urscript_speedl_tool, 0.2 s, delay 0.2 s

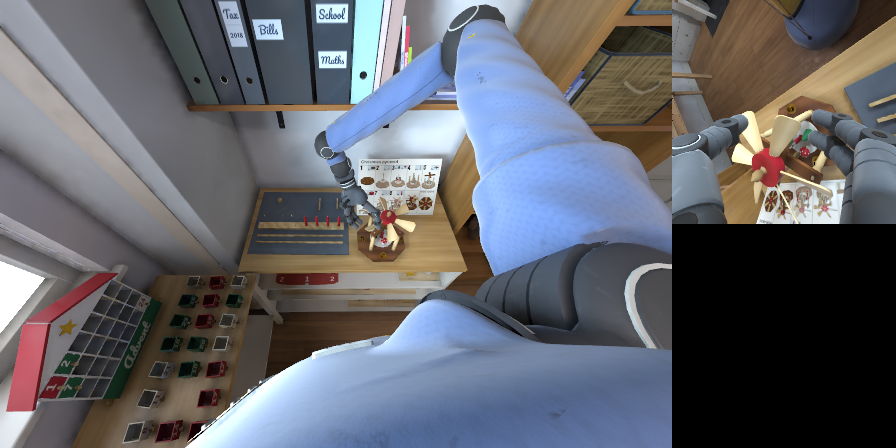R 123 741 550, 41 84 -36, -69 54 49, 81, tips 0 -59 177, 15 45 175, -15 44 174. Base. Head -23 53. Camera 973, 0 80 60, 100 0 0

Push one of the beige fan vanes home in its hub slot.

speedl(in_tool([-0.022, 0.007, 0.007, -0.01, 0.09, 0.07]), a=5)
rq_move(164)
set_thumb([0.000, 0.043, -0.047])
set_index([0.000, -0.015, -0.018])
set_middle([0.000, -0.013, -0.017])
set_base([0.000, 0.000, 0.00])
set_head([0.00, 0.00])
